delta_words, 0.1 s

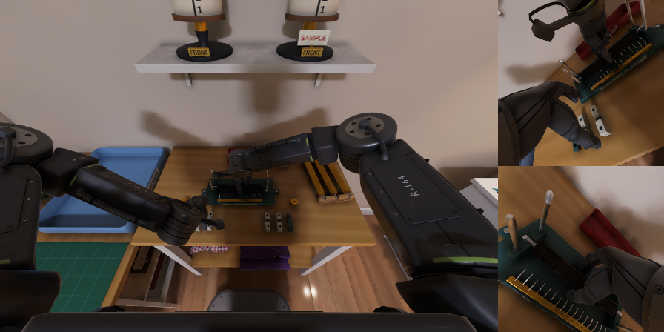R -35 547 367, 0 97 -24, 1 24 97, 33, tips 13 16 105, 20 62 105, 5 62 105, -8 34 56, -18 33 50. L -140 515 236, 0 100 0, 9 0 -100, 74, tips 13 4 104, 20 -82 106, 5 -83 106, -8 -34 56, -18 -33 50. Base. Head 0 49. Camera 584, 0 75 66, 100 0 0

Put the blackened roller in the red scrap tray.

R right 0 close 2t500502500i500499500m500499500r499500500l501500500 L right 0 open 1t500500500i500499500m500500500r500500500l500500500 B500500500 E501500
